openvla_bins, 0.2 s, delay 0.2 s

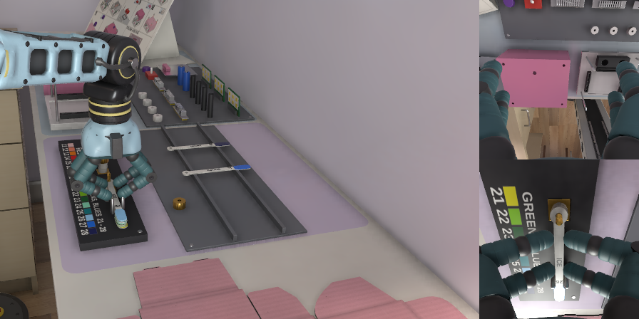R -196 59 819, -8 90 43, 93 -10 37, 8, tips 19 -12 109, 19 12 109, -19 12 109, -19 -12 109. L -273 -400 1240, -8 90 43, 38 42 -82, 112, tips 19 66 131, 19 -66 131, -19 -66 131, -19 66 131. Base. Camera 1216, 8 -90 -43

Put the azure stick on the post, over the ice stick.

152 115 143 133 69 100 17 128 128 128 128 128 128 128 128 128 128 128 128 128 128 128 128 128 128 255 128 128 128 128 128 128 128 128 128 128 128 128 128 128 128
